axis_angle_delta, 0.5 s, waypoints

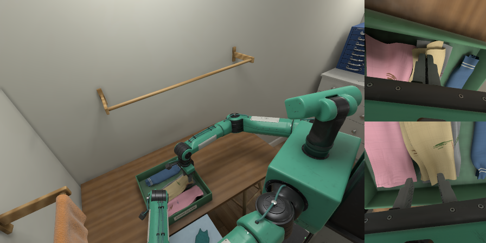R 531 212 867, 1 1 -100, 98 -22 1, 43. L 564 421 826, 46 -8 -89, 87 -15 46, 2. Base. Camera 29 605 1730, 61 -52 -60, -71 -69 -13

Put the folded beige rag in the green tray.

right position: 0.0 0.0 0.0
left position: -0.2 0.1 0.0; rotation: 0.17 0.99 0.00 1.4; gripper: 1.0
